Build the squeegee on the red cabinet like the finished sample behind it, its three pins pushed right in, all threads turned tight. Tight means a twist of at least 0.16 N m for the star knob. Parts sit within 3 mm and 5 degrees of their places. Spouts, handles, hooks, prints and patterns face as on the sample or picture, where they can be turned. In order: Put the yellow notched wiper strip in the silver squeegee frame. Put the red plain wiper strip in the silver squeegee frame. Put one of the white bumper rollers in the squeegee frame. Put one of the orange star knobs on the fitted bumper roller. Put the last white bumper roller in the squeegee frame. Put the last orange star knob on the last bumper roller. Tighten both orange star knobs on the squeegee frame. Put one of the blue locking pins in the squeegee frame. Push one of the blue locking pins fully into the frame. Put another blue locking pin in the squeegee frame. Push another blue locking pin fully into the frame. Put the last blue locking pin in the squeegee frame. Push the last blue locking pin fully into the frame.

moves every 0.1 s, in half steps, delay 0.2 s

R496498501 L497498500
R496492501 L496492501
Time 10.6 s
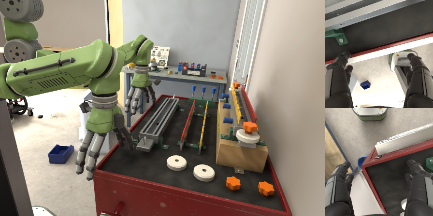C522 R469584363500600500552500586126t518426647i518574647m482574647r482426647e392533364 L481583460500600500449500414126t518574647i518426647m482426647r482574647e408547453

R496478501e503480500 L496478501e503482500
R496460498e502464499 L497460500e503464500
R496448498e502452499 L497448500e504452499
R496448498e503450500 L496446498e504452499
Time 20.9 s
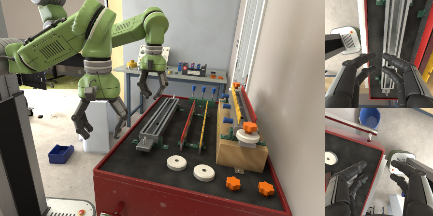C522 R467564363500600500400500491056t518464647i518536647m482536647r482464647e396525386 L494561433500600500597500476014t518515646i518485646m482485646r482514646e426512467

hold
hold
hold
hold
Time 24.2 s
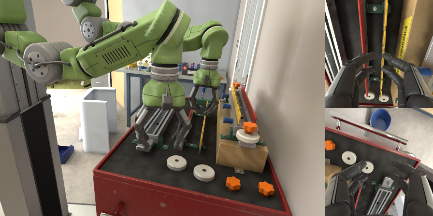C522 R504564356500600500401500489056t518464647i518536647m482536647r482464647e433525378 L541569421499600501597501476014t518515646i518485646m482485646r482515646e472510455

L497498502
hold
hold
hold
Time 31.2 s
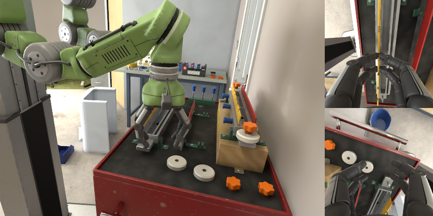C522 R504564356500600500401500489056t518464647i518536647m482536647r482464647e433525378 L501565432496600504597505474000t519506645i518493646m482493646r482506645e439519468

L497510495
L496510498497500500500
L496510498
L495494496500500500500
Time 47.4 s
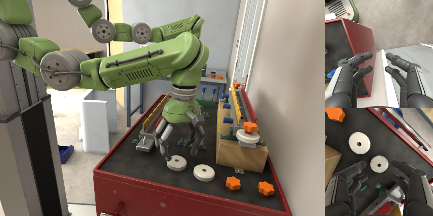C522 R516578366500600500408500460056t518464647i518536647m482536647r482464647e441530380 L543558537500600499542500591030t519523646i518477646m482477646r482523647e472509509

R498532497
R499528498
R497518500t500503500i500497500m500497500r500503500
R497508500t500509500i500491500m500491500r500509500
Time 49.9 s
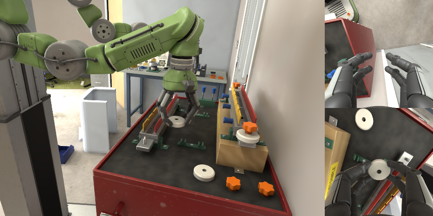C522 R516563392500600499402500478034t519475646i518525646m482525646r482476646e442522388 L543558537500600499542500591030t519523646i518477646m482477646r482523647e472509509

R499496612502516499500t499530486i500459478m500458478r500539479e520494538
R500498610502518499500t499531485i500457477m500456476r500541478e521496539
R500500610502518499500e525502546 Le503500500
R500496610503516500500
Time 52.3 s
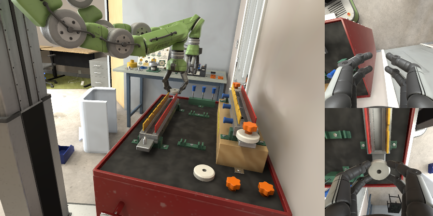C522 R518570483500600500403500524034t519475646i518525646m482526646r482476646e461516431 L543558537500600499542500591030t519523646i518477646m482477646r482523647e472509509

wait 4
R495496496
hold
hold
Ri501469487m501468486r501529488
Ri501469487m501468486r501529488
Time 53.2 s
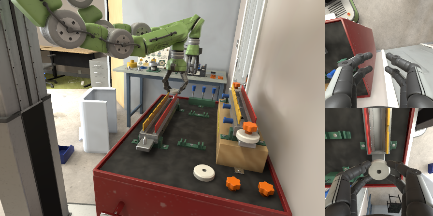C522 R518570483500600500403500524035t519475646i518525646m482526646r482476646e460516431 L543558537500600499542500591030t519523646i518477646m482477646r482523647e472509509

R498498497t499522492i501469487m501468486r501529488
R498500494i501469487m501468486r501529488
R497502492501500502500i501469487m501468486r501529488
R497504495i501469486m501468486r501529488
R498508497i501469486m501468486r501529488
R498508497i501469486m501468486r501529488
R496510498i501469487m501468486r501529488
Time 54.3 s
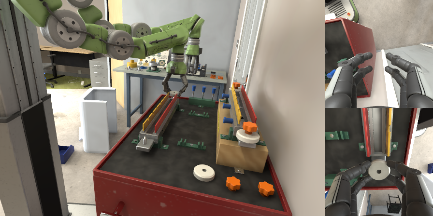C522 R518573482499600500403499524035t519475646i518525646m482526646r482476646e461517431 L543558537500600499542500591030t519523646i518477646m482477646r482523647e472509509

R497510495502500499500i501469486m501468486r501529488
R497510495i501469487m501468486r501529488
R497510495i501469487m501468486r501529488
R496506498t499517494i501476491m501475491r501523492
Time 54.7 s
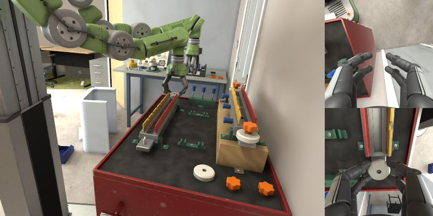C522 R518575483500600501403499524035t519475646i518525646m482526646r482476646e460518431 L543558537500600499542500591030t519523646i518477646m482477646r482523647e472509509

R496504498t500506498i500491498m500491498r500508498
Rt500499500i500501500m500501500r500499500
R498500497t500499500i500501500m500501500
Rt500499500i500501500m500501500r500499500
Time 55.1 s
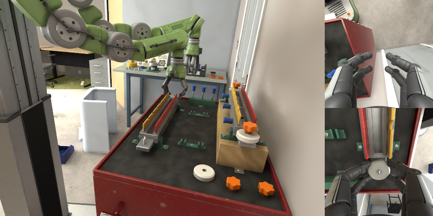C522 R518577483500600501403500524036t519474646i518526646m482526646r482475646e460519430 L543558537500600499542500591030t519523646i518477646m482477646r482523647e472509509

Rt500498500i500501500m500502500r500499500
Rt500494500i500505500m500505500r500494500
Rt500493500i500507500m500507500r500493500
Rt500496500m500505500
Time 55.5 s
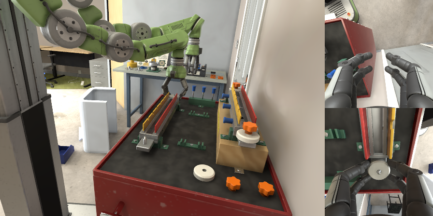C522 R518577483500600501403500524040t519472646i518528646m482528646r482473646e460519430 L543558537500600499542500591030t519523646i518477646m482477646r482523647e472509509

R496496498i500503500m500502500
R496490498
R497480495
R495462489
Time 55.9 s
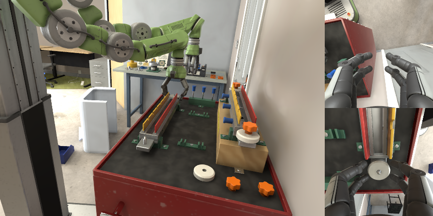C522 R518577483500600501403500524052t519466646i518534646m482534646r482466646e460519430 L543558537500600499542500591030t519523646i518477646m482477646r482523647e472509509

R492448479t499502500i500498500m500497500r500502500
R487440458t499508500i500492500m500492500r500508500
R482442434498502501500t500502500i500499500m500499500r500501500
R484452413t500509498i500486497m500487497r500514497
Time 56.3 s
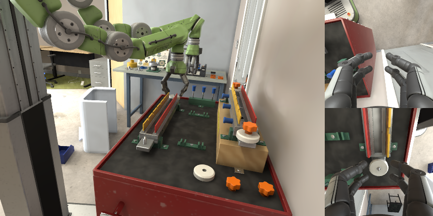C522 R517569480500600501403500524050t518467646i518533646m482533646r482467646e459519428 L543558537500600499542501591030t519523646i518477646m482477646r482523647e472509509

R489466399498502501500t500501500i500498500m500498500r500501500
R499484388t500503501i500496501m500496501r500504501
R508494384498502501500t500502502i500499502m500499502r500501502
R512502383r500503501e488498442
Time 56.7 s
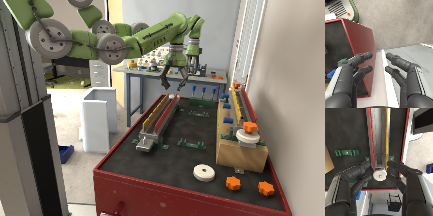C522 R515561465500600501403500525034t518474645i518524645m482524645r482476645e455520420 L543558537500600499542501591030t519523646i518477646m482477646r482523647e472509509

R515504384t500511497i500483495m500483495r500517495
R514504382498502501500t500501500i500499500m500499500r500501500
R512506383t500499500m500502500
R513502385i500507502
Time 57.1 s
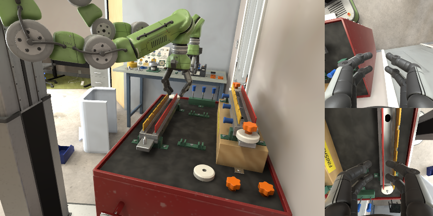C522 R518560442500600501403500526027t518478646i518521646m482521646r482479646e452521407 L543558537500600499542500591030t519523646i518477646m482477646r482523647e472508509

R515504384497502500500
R515504384r500499500
R513502385
R513502385
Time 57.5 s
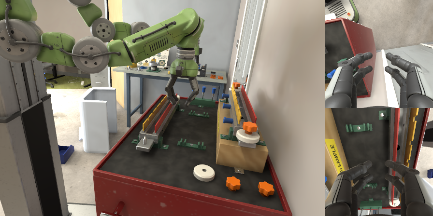C522 R521562418500600501404500527029t518477646i518523647m482522646r482477647e450522397 L543558537500600499542501591030t519523646i518477646m482477646r482523647e472508509

R513502385500502500500
R513504385
R513504385497502500500
R515506386497502500500
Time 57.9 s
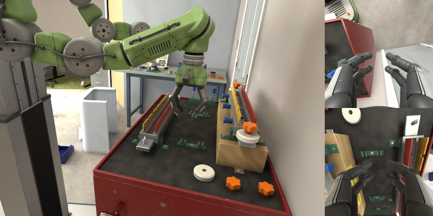C522 R525562392500600501404499528030t518477646i518523647m482523646r482477647e451521386 L543558537500600499542500591030t519523646i518477646m482477646r482523647e472508509

R517508387
R521516392499502498500
R527522397499502498500
R543532408
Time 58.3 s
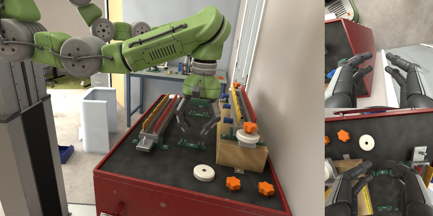C522 R529564369500600501404499529030t518477646i518523647m482523646r482477647e455521378 L543558537500600499542500591030t519523646i518477646m482477646r482523647e472508509

R556538420
R565536439
R563530457
R549520475
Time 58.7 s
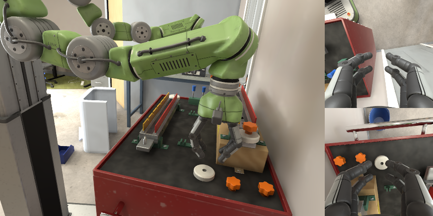C522 R537570352499600501405499530030t518477646i518523647m482523646r482477647e463519371 L543558537500600499542500591030t519523646i518477646m482477646r482523647e472508509

R531512488
R514504495
hold
R497498502499502498500
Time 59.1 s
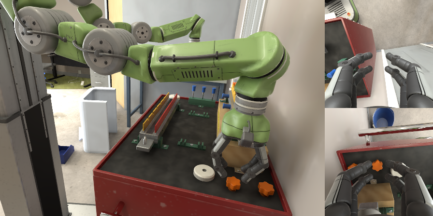C522 R547576346499600501405499530030t518477646i518523647m482523646r482477647e473515367 L543558537500600499542500591030t519523646i518477646m482477646r482523647e472508509

hold
hold
hold
hold
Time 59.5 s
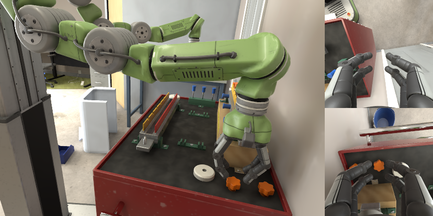C522 R548576346500600500405500531030t518477646i518523647m482523646r482477647e473515367 L543558537500600499542500591030t519523646i518477646m482477646r482523647e472508509

hold
R497498502
hold
hold
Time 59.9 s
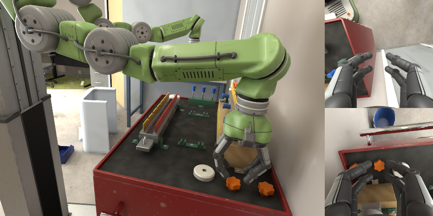C522 R548576346500600500405500531030t518477646i518523647m482523646r482477647e473515367 L543558537500600499542500591030t519523646i518477646m482477646r482523647e472508509

hold
R497508502e507512500
R498518504e504514502
R496528505
R497528502
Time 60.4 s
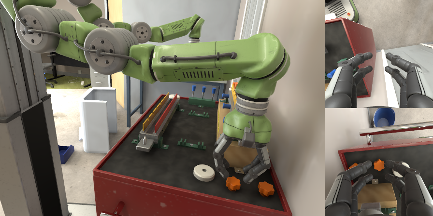C522 R548576346500600500405500531030t518477646i518523647m482523646r482477647e473515367 L543558537500600499542500591030t519523646i518477646m482477646r482523647e472509509

R494528502
R497518500t500502500i500497500m500498500r500503500
R497508500t500508500i500492500m500492500r500508500
R497504500500498500500t500512500i500488500m500489500r500512500
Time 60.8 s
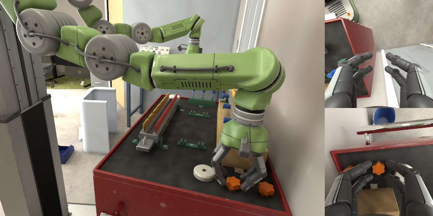C522 R548583347500600500405500531030t518477646i518523647m482523646r482477647e473518368 L543558537500600499542500591030t519523646i518477646m482477646r482523647e472509509

Rt500503499i500496499m500496499r500504499
R497500500t500506498i500490497m500490497r500510497
Rt500503500i500497500m500496500r500503500
R496500501t500502500i500497500m500498500r500503500
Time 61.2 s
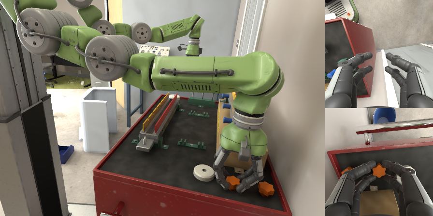C522 R548584347500600500405500530012t518486646i518514647m482515646r482486647e473518367 L543558537500600499542500591030t519523646i518477646m482477646r482523647e472509509

Rt500504499i500493498m500495498r500507498
Rt500507497i500487494m500489495r500512494
R497498500
R497490500t500508497i500488495m500489496r500512495
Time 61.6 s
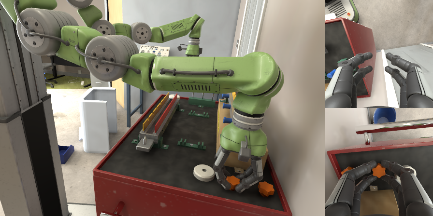C522 R548584347500600500405500530009t518487646i518512646m482512646r482488646e473519368 L543558537500600499542500591030t519523646i518477646m482477646r482523647e472509509

R493480500t500507497
R478464501m500491497
R462452502
R440446509
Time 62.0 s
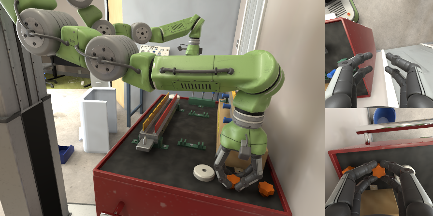C522 R548583347500600500405500530005t519489645i518510645m482510645r482490645e473518368 L543558537500600499542500591030t519523646i518477646m482477646r482523647e472509509

R422446519
R415454536
R417464557
R427474577
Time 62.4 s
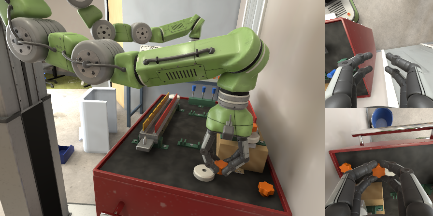C522 R537573349501600500405501530005t519489645i518510645m482510645r482490645e463522370 L543558537500600499542500591030t519523646i518477646m482477646r482523647e472509509

R437480591
R454480601
R468480606
R481480612
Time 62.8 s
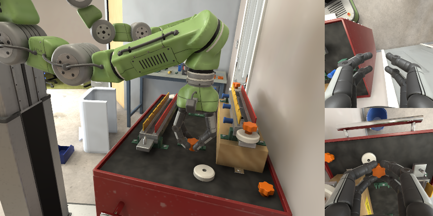C522 R523567363501600500405501530005t519489645i518510645m482510645r482490645e449525378 L543558537500600499542500591030t519523646i518477646m482477646r482523647e472509509

R487482615
R492486616
R494490615
R497494616
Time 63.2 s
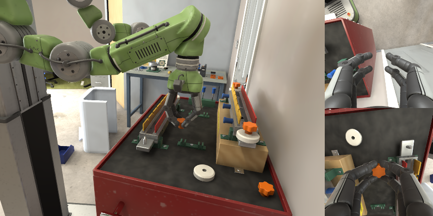C522 R518563386500600499405500530005t519489645i518510645m482510645r482490645e444524386 L543558537500600499542500591030t519523646i518477646m482477646r482523647e472509509

R495496614
R498498614
R497500613
R497500613
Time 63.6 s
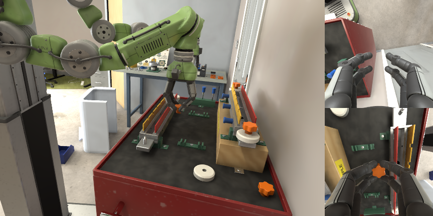C522 R518561413500600499405500530005t519489645i518510645m482510645r482490645e447524396 L543558537500600499542500591030t519523646i518477646m482477646r482523647e472509509

R497498613
R498498614
R497498613
R497498613
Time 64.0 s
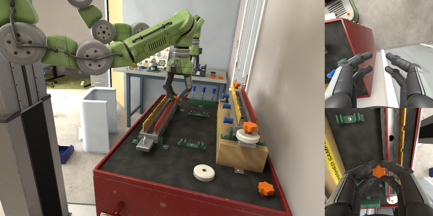C522 R518562436500600499405500530005t519489645i518510645m482510645r482490645e452524407 L543558537500600499542500591030t519523646i518477646m482477646r482523647e472509509

R497496613
R499498612
R500500606t499507497i501488495m501490496r501511496
R499502594
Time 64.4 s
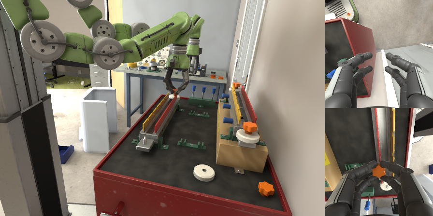C522 R517562458499600499405500530005t519489645i518510645m482510645r482490645e456522417 L543558537500600499542500591030t519523646i518477646m482477646r482523647e472509509

R500506579
R501512553
R500518532
R500520514
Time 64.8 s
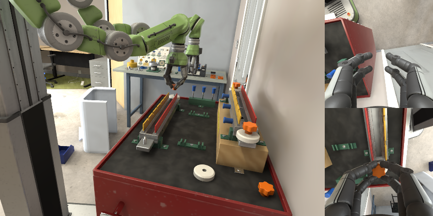C522 R517563478499600499405500530005t519489645i518510645m482510645r482490646e460517429 L543558537500600499542500591030t519523646i518477646m482477646r482523647e472509509

R500518503
R498514497i501489495m501491496r501511495
R499508496
hold
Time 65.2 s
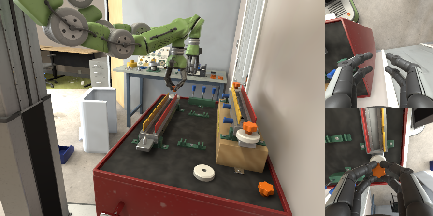C522 R518567483499600500405500530005t519489645i518510645m482510645r482490646e461517432 L543558537500600499542500591030t519523646i518477646m482477646r482523647e472509508

hold
hold
Ri501489495m501491496r501511495
Ri501489495m501491496r501511495
Ri501489495m501491496r501511495
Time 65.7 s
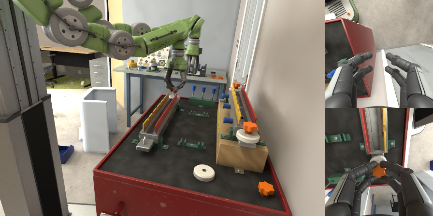C522 R518568483500600500405500530005t519489645i518510645m482510645r482490645e461517432 L543558537500600499542500591030t519523646i518477646m482477646r482523647e472509509

Ri501489495m501491496r501511495
R496498498i501489495m501491496r501511495
Ri501489495m501491496r501511495
Ri501489495m501491496r501511495
R497498495i501489495m501490496r501511495
R495498493i501489495m501490496r501511495
Ri501489495m501491496r501511495
Ri501489495m501491496r501511495
Ri501489495m501491496r501511495
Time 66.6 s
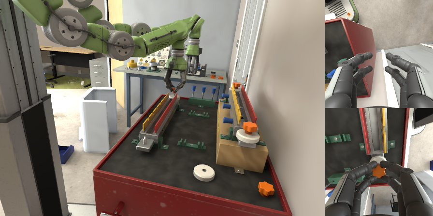C522 R518568483500600500405500530005t519489645i518510645m482510645r482490645e461518431 L543558537500600499542500591030t519523646i518477646m482477646r482523647e472509509

Ri501489495m501490496r501511495
R498498497i501489495m501490496r501511495
R498500494i501489495m501491496r501511495
R498504494i501489495m501491496r501511495
R498506497i501489495m501491496r501511495
R498508501i502489495m502490496r502511495
R497506500i502489495m502490496r502511495
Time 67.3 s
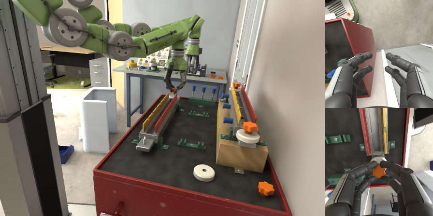C522 R518569482500600500405500530005t519489645i518510645m482510645r482490645e461518431 L543558537500600499542500591030t519523646i518477646m482477646r482523647e472509509

R496506498i502489495m502491496r502511495
R497504495i502489495m502491496r502511495
R497504495i502489495m502491496r502511495
Ri502489496m502491496r502511496
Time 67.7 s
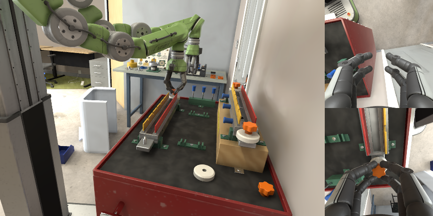C522 R518570483500600500405500530005t519489645i518510645m482510645r482490645e461518431 L543558537500600499542500591030t519523646i518477646m482477646r482523647e472509509

Ri502489496m502490496r502511496
Ri502489496m502490496r502511496
Ri502489495m502491496r502511495
R497502495500504500500i502489495m502491496r502511495
R497502495500516500500i502489495m502491496r502511495
R495502496500536500500i502489495m502490496r502511495
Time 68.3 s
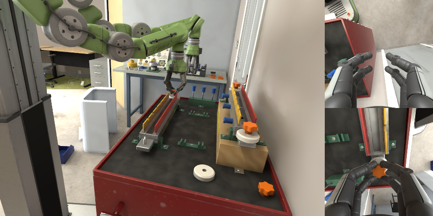C522 R518571483500600500405500530004t519490645i518510645m482510645r482490645e461519431 L543558537500600499542500591030t519523646i518477646m482477646r482523647e472509509

R495502496500568500500i502489496m502490496r502511496
R497502495500598500500i502489496m502490496r502511496
R497502495500614500500i502490496m502490496r502511496
R497502495500614500500t499505498i501492497m501493497r501508497
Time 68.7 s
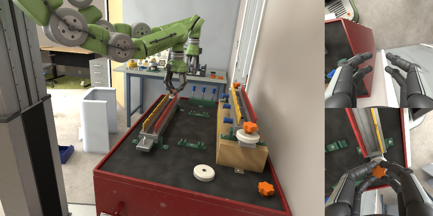C522 R518571483500600500420500560004t519489645i518510645m482510645r482490645e461520431 L543558537500600499542500591030t519523646i518477646m482477646r482523647e472509509

R495502496500590500500t500502499i500497499m500497499r500503499
R495502496500560500500t500499500i500501500m500501500r500499500
R495502496500530500500t500499500i500501500m500501500r500498500
Rt500498500i500502500m500502500r500498500
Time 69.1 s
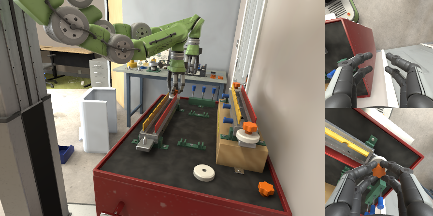C522 R518571483501600500473500596005t518489645i518510646m482511645r482490646e461521431 L543558537500600499542500591030t519523646i518477646m482477646r482523647e472509509

Rt500497500i500502500m500502500r500497500
Rt500493500i500507500m500506500r500493500
Rt500488501i500513501m500512501r500487501
Rt500491501i500514501m500514501r500486501
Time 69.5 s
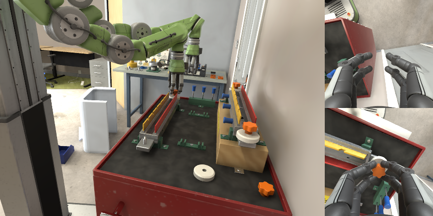C522 R518571483501600500485500599009t519487645i518512646m482513645r482488645e461521431 L543558537500600499542500591030t519523646i518477646m482477646r482523647e472509509

Ri500508501m500509501r500490501
R498494497i500502500m500502500r500497500
R498488497m500499500r500501500
R498480497500498500500r500502500
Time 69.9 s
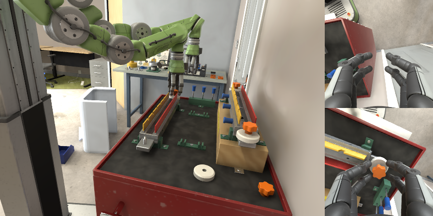C522 R518571482501600500485500599033t519476646i518525647m482525646r482475646e460521431 L543558537500600499542500591030t519523646i518477646m482477646r482523647e472509509

R498470497500494500500
R498464497500486500500t500495500i500504500m500504500r500496500
R498464497500478500500t500489500i500510500m500510500r500490500
R498466497500470500500t500489500i500511500m500511500r500489500
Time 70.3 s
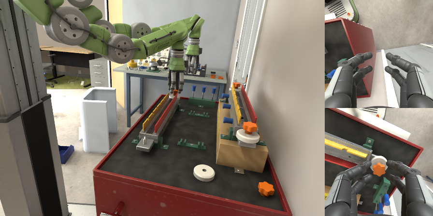C522 R518568482500600500484500599033t519476646i518525646m482524646r482476646e461520431 L543558537500600499542500591030t519523646i518477646m482477646r482523647e472509509

R498470497500466500500
R496474498500464500500
R496478498500466500500
R496482498500472500500
